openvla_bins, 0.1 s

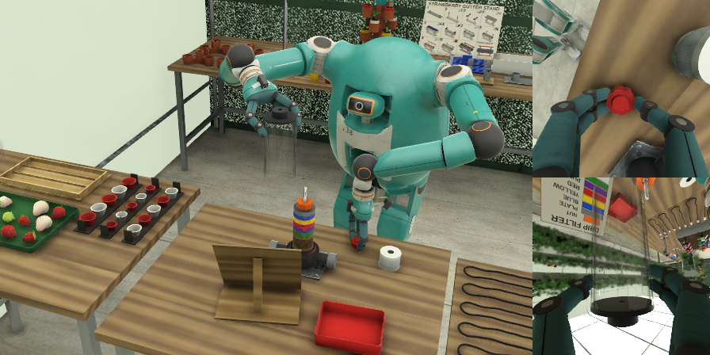R 31 -120 1396, 42 81 -42, 88 -23 43, 72, tips 0 -45 145, 12 45 147, -12 45 147. L 260 178 1642, -1 87 49, 9 49 -87, 29, tips 0 24 145, 12 -22 146, -12 -22 147. Base. Camera 975, 1 -87 -49

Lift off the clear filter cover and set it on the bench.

109 130 129 128 135 131 116 128 128 128 128 128 128 128 128 128 128 128 128 128 128 128 30 128 128 128 128 128 128 128 128 128 128 128 128
